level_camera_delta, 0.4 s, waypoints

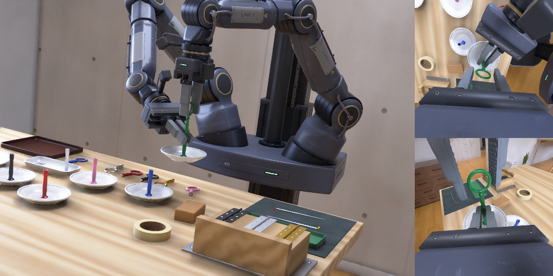R -17 287 1315, 57 37 -73, -79 0 -62, 9. L -15 219 1316, 0 100 0, 42 0 91, 45. Camera 1223, 3 21 98, 99 -12 0

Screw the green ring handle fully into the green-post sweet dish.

R500500500500500500491 L500499500500407501460
